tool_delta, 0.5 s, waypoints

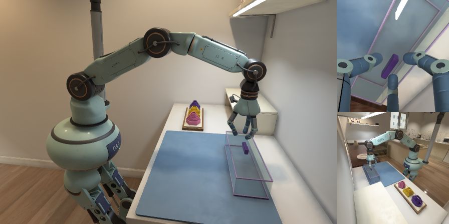R 291 374 670, -1 100 1, 98 1 -17, 37, tips 0 -27 146, 23 13 147, -23 13 146. Base. Camera 525, -1 38 92, 100 2 0

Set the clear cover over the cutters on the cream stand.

R467516505499499500499t500500500i500500500m500500500 B500500500
